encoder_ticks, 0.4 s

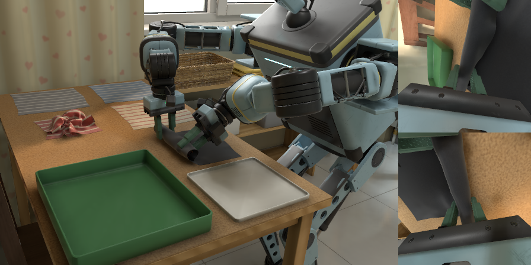R joints 126 30 -95 98 94 -86 -21, 517 -117 26, -6 1 -100, 100 -1 -6, 31. L joints 128 10 -112 119 30 -94 28, 518 3 29, 83 0 -56, -56 1 -83, 26. Torso joints 278. Base. Camera 1028 847 506, -50 -77 -40, -85 53 5
3484,2389,969,3166,3117,1064,1808,31,3502,2161,769,3406,2393,978,2364,26,278,0,0,2048

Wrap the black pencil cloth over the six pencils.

3484,2389,969,3169,3117,1064,1809,28,3503,2162,771,3405,2395,980,2361,41,278,0,0,2048
